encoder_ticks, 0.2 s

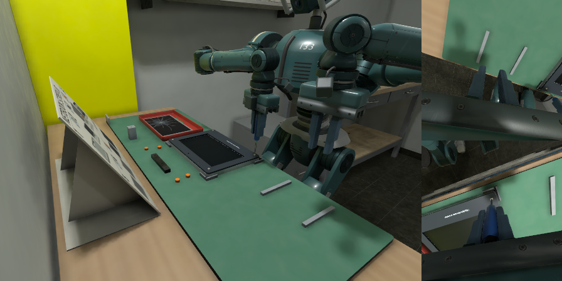R joints 87 -4 -84 95 -93 97 101, 332 110 114, 0 0 -100, 3 100 0, 17. L joints 121 77 -108 115 -79 98 -130, 374 360 182, 0 0 -100, 21 -98 0, 22. Torso joints 389. Base. Camera 793 647 392, -44 -80 -41, -88 48 2
3034,2001,1095,3128,992,3150,3192,17,3423,2924,821,3359,1153,3166,572,22,389,0,0,2048

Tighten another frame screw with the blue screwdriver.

3040,2002,1090,3129,997,3144,2897,0,3422,2925,821,3359,1152,3166,572,22,389,0,0,2048
